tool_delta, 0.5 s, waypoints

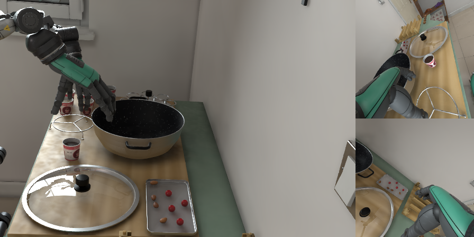R -171 422 912, 0 100 0, 100 0 9, 96, tips 15 -12 123, 21 106 124, 4 106 125, -13 107 122, -28 104 102. L -280 610 1389, 0 100 0, -60 0 80, 88, tips 15 4 125, 24 -98 125, 7 -98 125, -10 -40 66, -22 -39 60. Base. Camera 744, 4 42 91, 100 -9 0

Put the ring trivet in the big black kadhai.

R500500500t500500500 L510504561500500535501t500500500i500500500m500500500l500500500 B500500500
